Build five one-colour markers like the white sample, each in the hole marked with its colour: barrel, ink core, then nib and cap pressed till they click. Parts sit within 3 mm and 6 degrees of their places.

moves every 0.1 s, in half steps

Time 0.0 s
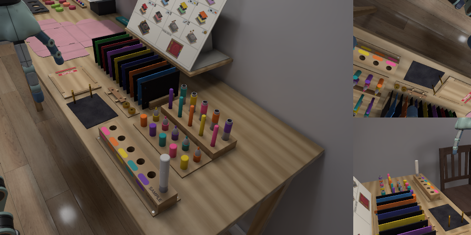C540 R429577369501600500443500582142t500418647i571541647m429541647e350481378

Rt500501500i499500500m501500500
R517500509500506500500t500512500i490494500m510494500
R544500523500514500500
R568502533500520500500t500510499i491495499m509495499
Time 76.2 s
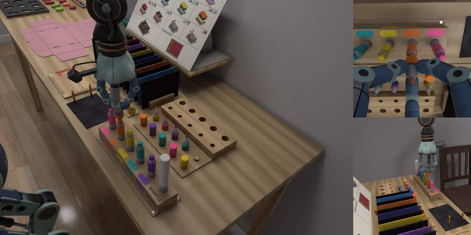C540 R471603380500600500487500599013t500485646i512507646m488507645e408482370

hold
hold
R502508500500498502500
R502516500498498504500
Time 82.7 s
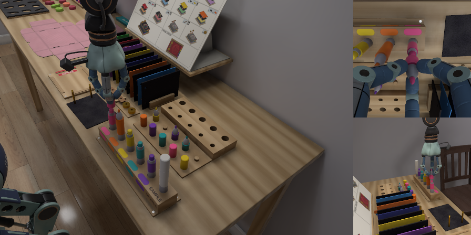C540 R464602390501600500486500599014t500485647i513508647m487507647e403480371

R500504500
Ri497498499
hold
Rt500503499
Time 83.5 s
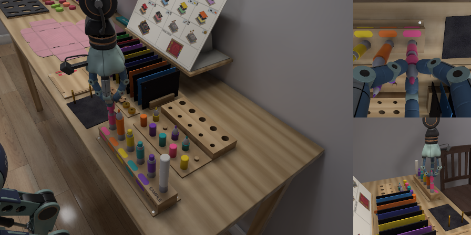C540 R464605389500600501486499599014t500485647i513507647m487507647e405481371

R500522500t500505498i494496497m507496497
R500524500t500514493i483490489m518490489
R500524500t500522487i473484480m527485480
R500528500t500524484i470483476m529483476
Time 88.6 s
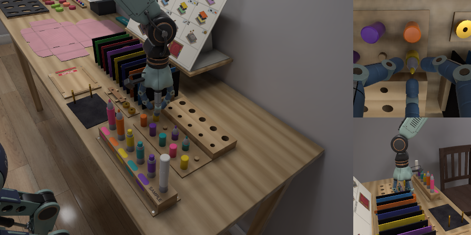C540 R493627411500600500486500599026t500479646i518511646m482511646e436504387

R498526500
R500512500t500504500i496498500m504498500
Ri499499500m502499500
Rt500508496i489493494m511493494
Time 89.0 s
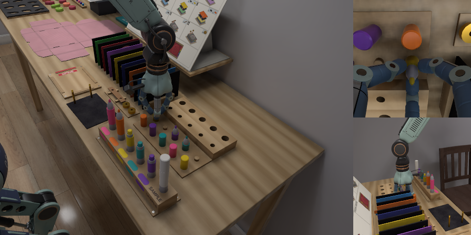C540 R493631411500600500486500599018t500483646i515509647m485509646e437506387

Rt500516492i479488487m520488487
Rt500511495i486492492m513492492
R500498500i488493493m511493494
R500480500t500511495i487493493m513493493
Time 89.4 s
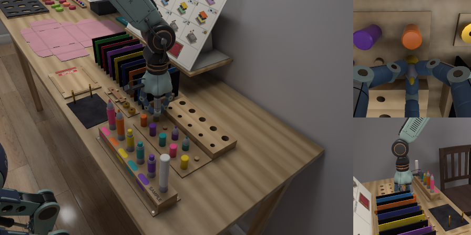C540 R492631411500600500486500599010t500485645i511506644m489506644e437506387

R500456496t500512494i486492492m514493492
R495428484i485491491m515492491
R490412471t500513493i484490490m516491490
R483416451t500514492i483490489m517491489
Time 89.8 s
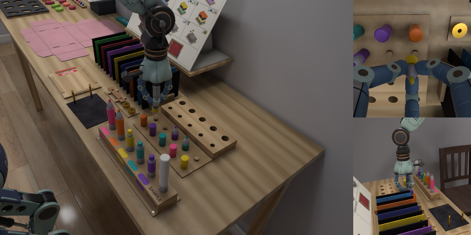C540 R492617408501600500486500599010t500486645i511506645m489506644e430498383

R477428429t500515492i482490488m518490488
R472446414i481489487
R469462406t500516491m520489487
R467476402t500517491i480488486m520489486
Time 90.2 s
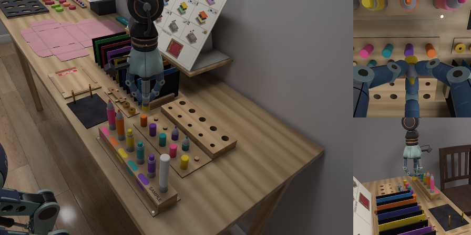C540 R486604390501600500486500599010t500486645i511506645m489506644e419488374

R469486402t500518490i479487485m521488485
R472492412t500518489i478487484m522488484
R477498429t500519489i477486483m523487483
R487502461t500520488i476486482m524487482
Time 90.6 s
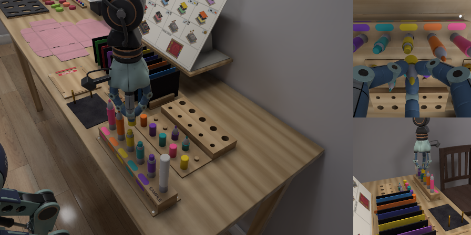C540 R480602372501600500486500599010t500486645i511506645m489506644e413484368

R497506488i475485481m525486482
hold
hold
hold
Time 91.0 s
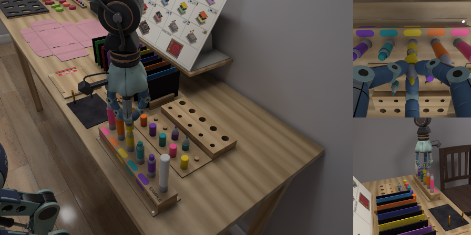C540 R480603370500600500486500599009t500486645i511506645m489506644e414484368

R500508498504500502500
R500516498508500503500i476486482m524487482
R500520500508500503500
R500520500t500523485i472484477m528485477
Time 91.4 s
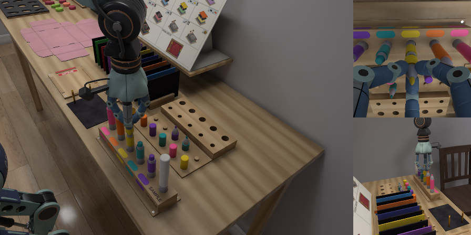C540 R480606370499600504486496599010t500486645i511506645m489506644e416485367

R498522500t500526483i469482473m531483473
R500524500t500526482i468482472m531482472
R502528500500500498500t500527482i468481471m532482471
R500530500t500527481i467481470m533481470
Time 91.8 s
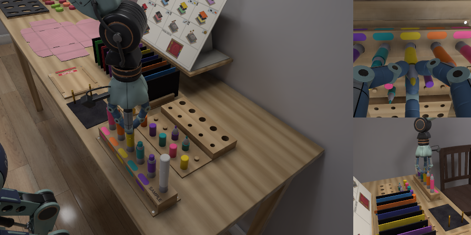C540 R480610370499600505486495599009t500487644i511506644m490507644e419486367

R498530500t500527481i466480469
R500528500t500528480i466480468m533480468
R500512500i465480467m534480467
R500496498t500529479i465479466
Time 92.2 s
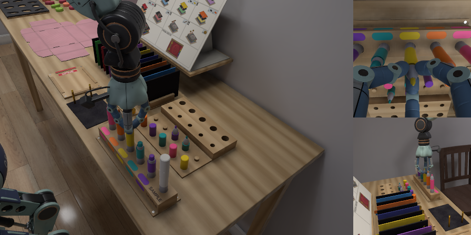C540 R479610370499600505486495599009t500487644i511506644m490507644e419486367

R500492498
hold
hold
hold
R502502500
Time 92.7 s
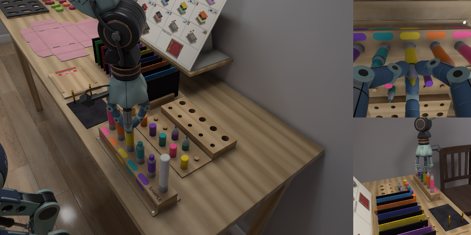C540 R479609370499600505486495599009t500487644i511506644m490507644e418486367

R500504500t500523485i471483476m528483476
Rt500508496i489494494m511494494
Rt500499500i501500500m499500500
R500498500t500497500i503502500m497502500
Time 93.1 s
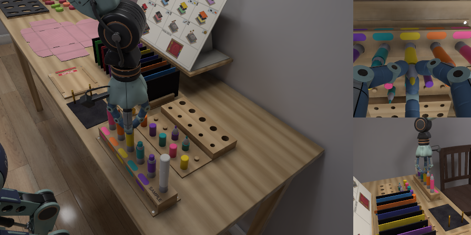C540 R479610370499600505486495599011t500486645i512507645m489507645e418486367

R502492500
R504470502
R509450507t500499500
R532454526498500500500t500498501i503501501m497501501
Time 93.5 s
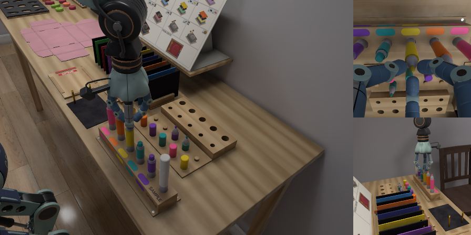C540 R480604371499600504486496599016t500484644i514508645m487508644e415484367

R561472544496500500500t500497501i504502501m496502501
R576494555t500496502i504502502m496502502
R576512557498500500500
R572528553498500498500m498501501
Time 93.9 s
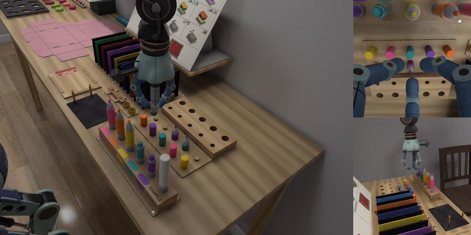C540 R495601382499600502486498599024t500480646i518510646m483510646e424490371

R568542549498500498500t500499500
R557562542498500498500
R542576531
R523572516500500498500i501500500
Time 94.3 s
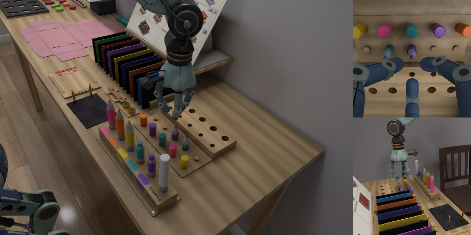C540 R507613391499600500486500599026t500479646i518510647m482511646e438502376

R509558507
R502532502
R500512500
hold
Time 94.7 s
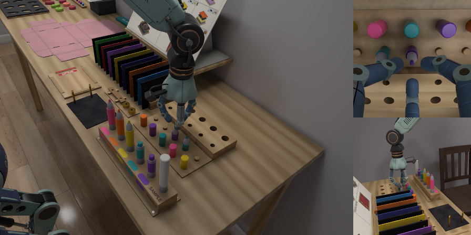C540 R508621392500600500486500599027t500479646i519510647m482511646e441506377

hold
R500518498
R500536498
R500542500
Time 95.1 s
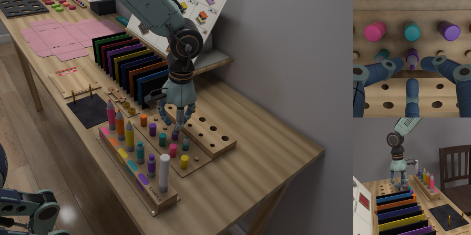C540 R508625392500600500486500599027t500479646i519510647m482511646e443508378

R498538500t500504500i495498500m504497500
R498526500
R500514500t500504500i495498500
Rt500503499i496497498m504498498
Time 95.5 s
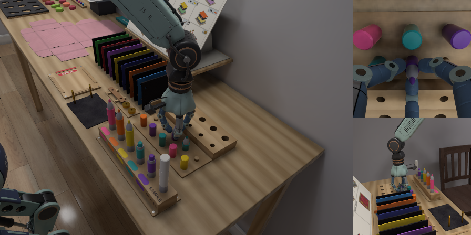C540 R508631392500600500486500599018t500483646i515509647m485508647e445511378

Rt500512494i485491491m515491491
Rt500507497i491495495m509495495
Rt500503499i496498498m504498499
R500498500t500503499i496498499m504498499
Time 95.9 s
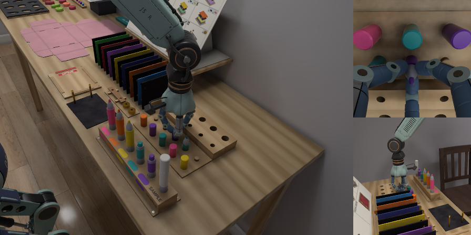C540 R508631392500600500486500599011t500485646i511506644m489506644e445511378

R500480500t500505498i495497498m505497498
R498458496t500506497i493496496m507496496
R495430484t500507497i492495496m508496496
R490410471t500508496i491495495m509495495
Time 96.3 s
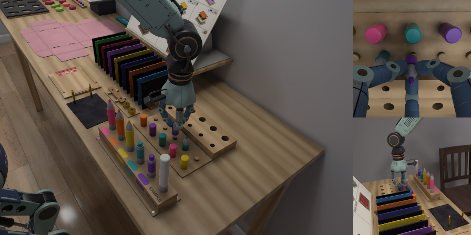C540 R508622390500600500486500599012t500485646i511507645m488506645e441506377

R483414451t500509496i491494495m510495495
R477426429i490494494m511494494
R472448416t500510495i489493493m512494493
R469462406i487492492m513493492
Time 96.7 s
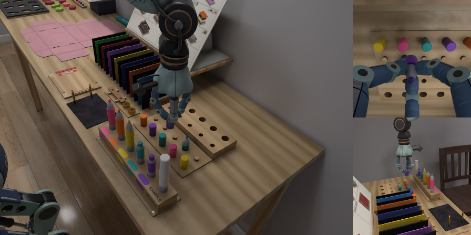C540 R503606376500600500486500599011t500485646i511506645m489506645e431495370

R469478402t500511494m514492492
R469486402t500512494i486492491m515492491
R472492414t500513493i485491490
R477498431t500514493i484490490m516491490
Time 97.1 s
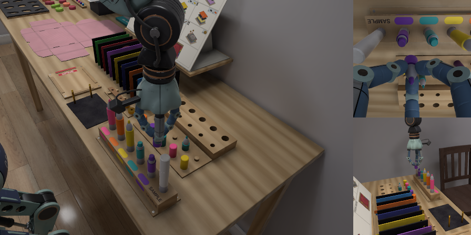C540 R497602355500600501486499599010t500485645i511506645m489506644e426490362

R487502463t500514492i483490489m517490489
R497504488t500515492i482490488m518490488
R500504500t500516491i481489487m519489487
hold
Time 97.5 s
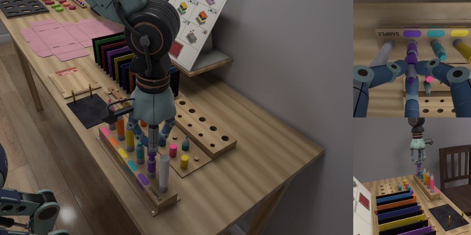C540 R495603350500600500486500599010t500486645i510506644m489506644e426490361

Rt500517490i480488485m521488485
Rt500518490i479487485m522488485
R500502500t500519489i478487484m523487484
R500506500504500500500i477487483m523487483
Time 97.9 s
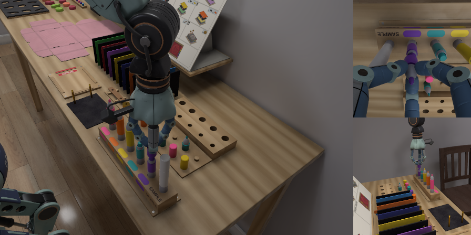C540 R495603350500600500486500599010t500486645i510506644m489506644e426490361

R500512500506500500500t500520488i476486482m524486482
R500518500506500500500t500521487i475486481m525486481
R500522500t500522487i475485480m526485480
R500524500i474485480m526485479
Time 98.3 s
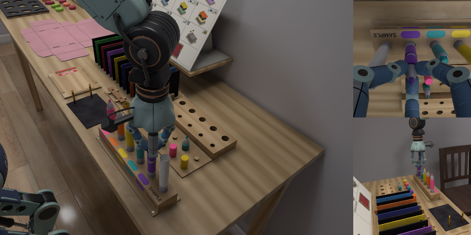C540 R495608351500600504486496599010t500486645i510506644m489506644e428491360

R500524500t500523486i473484478m527484478
R500528500t500524485m528484477
R500530500i472483477m529484476
R500532500t500525484i471483475m529483475
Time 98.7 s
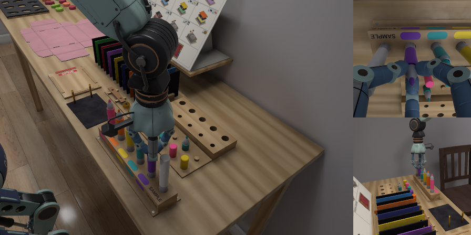C540 R495610351501600504486496599010t500486645i510506644m490506644e429492360

R500528498
R500512498t500526483i469482474m530482474
R500496500i469481473m531482473
R500494500t500527482i468481472m532481472
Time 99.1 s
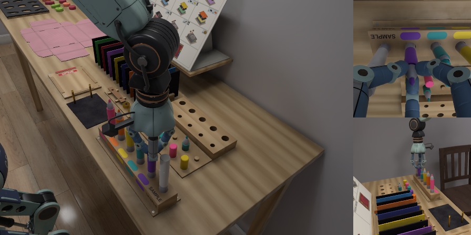C540 R495609351500600504486496599009t500486645i510507644m490506644e429492360

R500494500t500527481i467480470m532481470
Rt500528481i467480469m533480469
Rt500529480i466480468m534480468
Rt500529479i466479467m534480467
R500502500t500530479i465479466m535480466
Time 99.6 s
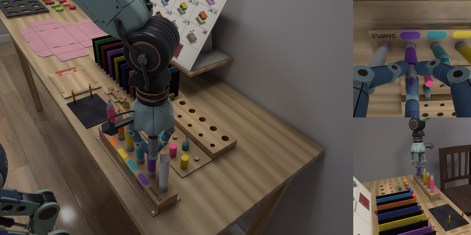C540 R495609351500600504486496599009t500487644i510507644m490506644e429492360

R500504500t500523485i472483476m528483476
Rt500508496i489494494m511494494
R500500498t500499500i501500500m499500500
R500498498t500497500i503502500m497502500
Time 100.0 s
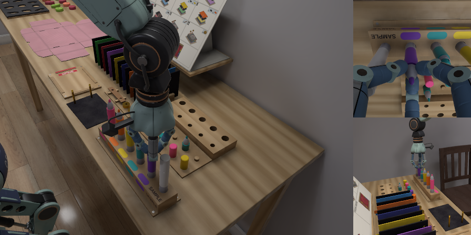C540 R495609351500600504486496599013t500485645i512507645m488507645e429492360

R500492500
R500468502
R505446508t500499500
R522454535498500500500t500498501i503501501m497501501
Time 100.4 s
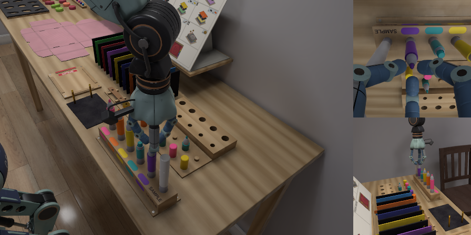C540 R496601352500600503486497599017t500483645i513509644m487508644e426490360

R542476563t500497502i504502502m496502502
R556498578498500500500t500497501i504502502m496502502
R558512582498500500500
R556526578498500500500i502501501m498501501
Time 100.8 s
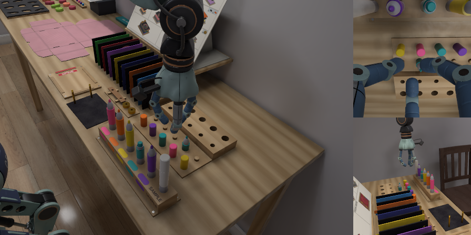C540 R507602369500600501486499599024t500480646i517510646m483510646e431494366

R549540575498500500500t500499500
R542560563
R533574548500500498500t500499501
R520574529
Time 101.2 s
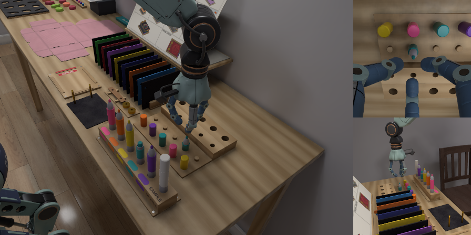C540 R516615381499600500486500599026t500479647i518511647m482511647e442505372

R509562513
R502534504
hold
hold
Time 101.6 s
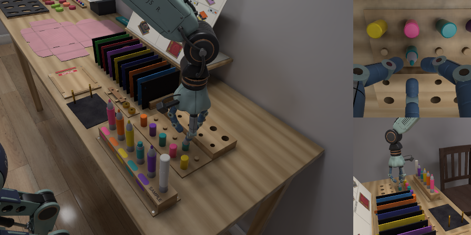C540 R516621382500600500486500599026t500478647i518511647m482511647e446509373

hold
R500518498
R500536498
R500544500
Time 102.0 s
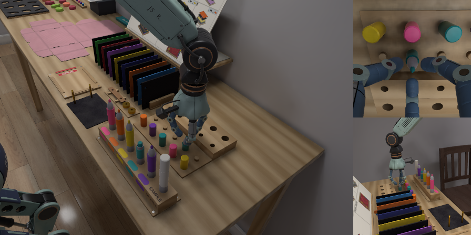C540 R516626382500600500486500599026t500478647i518511647m482511647e447511373

R500538502t500506500i496497500m504497500
R500526500
R500512500t500506500i496497500m505497500
Rt500504498i495497498m506497498
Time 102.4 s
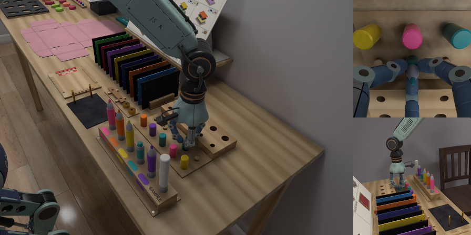C540 R516631382500600500486500599016t500484647i514508647m486508647e449514373

Rt500506497i492496496m508496496
hold
Rt500505498i493496497m506497497
R500498500
R500482500
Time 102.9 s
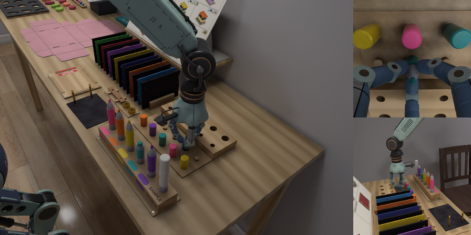C540 R516630382500600500486500599013t500486646i513508646m488507646e449514373

R498462498
R492436495i494496497
R483420489
R470418478
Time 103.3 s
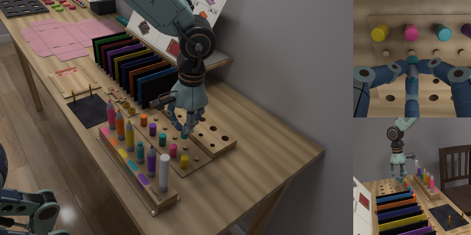C540 R514616380501600501486500599013t500486646i513508646m488507646e443506372

R455426465
R441438454
R432454449
R426470445498500502500m505497498
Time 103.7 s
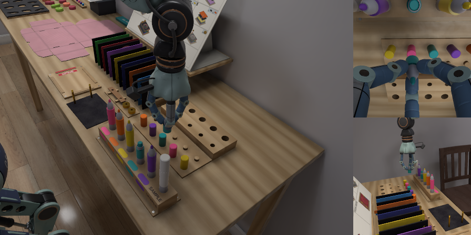C540 R500604370501600501486500599013t500486646i513508646m488507646e430494368

R426482445i494495497
R437492452
R449498461
R473504480
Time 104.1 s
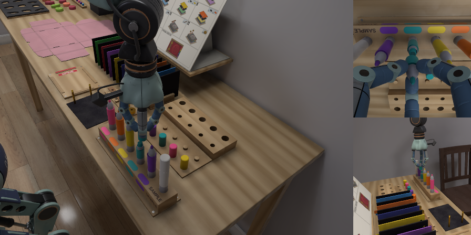C540 R488602360500600500486500599013t500486646i513507646m488507646e420487365

R490506495
hold
hold
hold
R500506500502500500500
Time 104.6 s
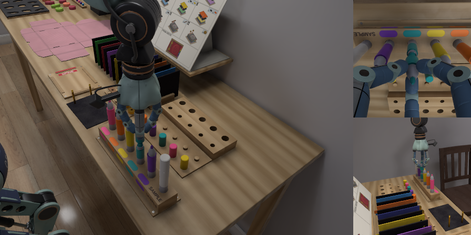C540 R487603360500600500486500599013t500486646i513507646m488507646e420487365

R500514498504500500500
R500520498
R500522500
R500522500
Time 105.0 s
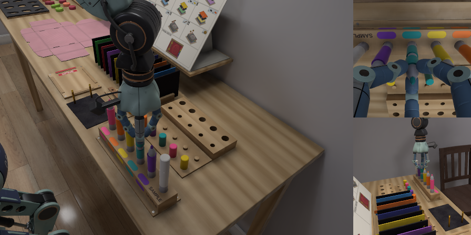C540 R487607360500600501486499599013t500486646i513507646m488507646e422488364

R500524500
R500528500
R500530500
R500530500i494497497m505497497
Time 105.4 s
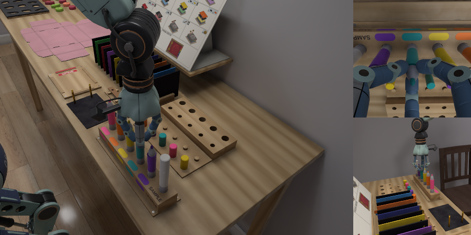C540 R487610360501600501486499599012t500486645i513507645m488507645e424489364

hold
R500508500
R500492500
R500490500m506497498
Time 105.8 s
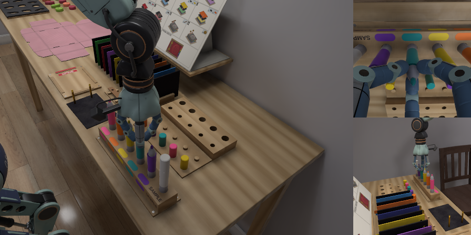C540 R487610360500600501486499599013t500486646i513508645m488507645e423489364

hold
hold
hold
R502502500i493496497
